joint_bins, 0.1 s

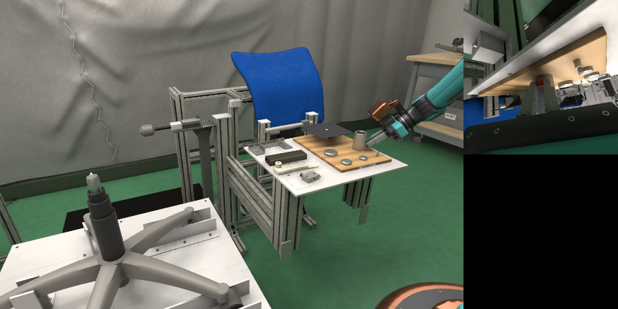R joints 31 10 122 58 66 -125, 653 -158 41, 38 67 -64, -87 50 0, 12. Base. Camera -86 669 471, 85 -30 -43, -35 -94 -3

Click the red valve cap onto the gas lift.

128 125 125 126 131 134 1 128 128 128
